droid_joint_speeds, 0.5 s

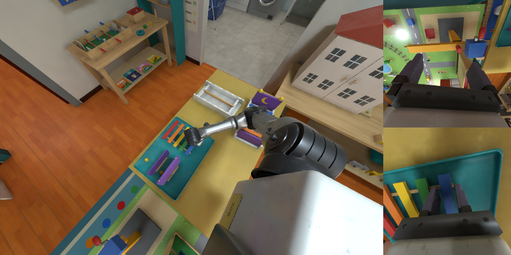R joints 8 46 -47 114 -155 98 141, 321 -308 28, -1 -31 -95, -100 3 0, 34. L joints 12 78 -10 134 -99 94 29, 349 384 329, 8 -5 -100, -28 -96 2, 94. Torso joints 428. Base. Head -57 64. Camera 194 -51 796, 24 -36 -90, -84 -55 0

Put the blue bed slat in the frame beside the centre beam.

[0.00, -0.01, 0.00, -0.01, 0.00, -0.01, 0.00, 1.00, 0.00, 0.00, 0.00, 0.00, 0.00, 0.00, 0.00, 0.00, 0.000, 0.000, 0.000, 0.000, 0.00, 0.00]
